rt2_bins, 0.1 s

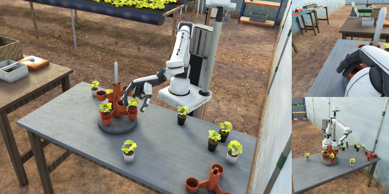R 709 192 250, 57 15 -80, 27 -96 1, 80, tips 21 16 177, 34 117 178, 9 117 178, -14 57 94, -30 56 85. Base. Camera 1424 971 967, -61 -59 -53, -72 70 4

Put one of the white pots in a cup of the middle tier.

0 138 138 115 128 128 136 105 128 128 128 128 128 128 128 128 128 128 128 128 128 128 128 128 128 128
